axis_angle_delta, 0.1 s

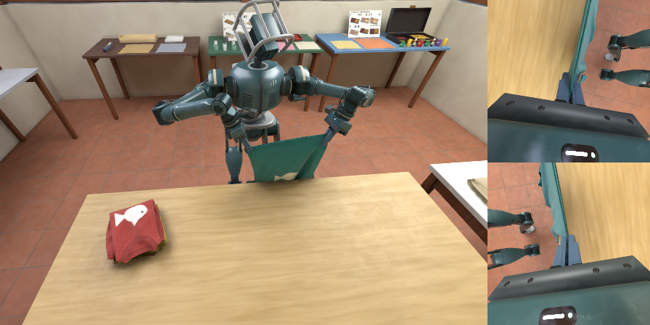R 458 -104 260, 14 45 -88, 99 0 16, 3. L 464 206 259, 13 -42 -90, -99 0 -15, 3. Base. Camera 1137 -212 842, -71 9 -70, 12 99 1

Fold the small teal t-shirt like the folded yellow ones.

right position: 1.7 1.2 -0.5; rotation: -0.79 0.61 0.00 1.1; gripper: 0.3
left position: 1.7 1.3 -0.5; rotation: -0.17 0.99 0.04 0.9; gripper: 0.0
base: 0.0 0.0 0.0
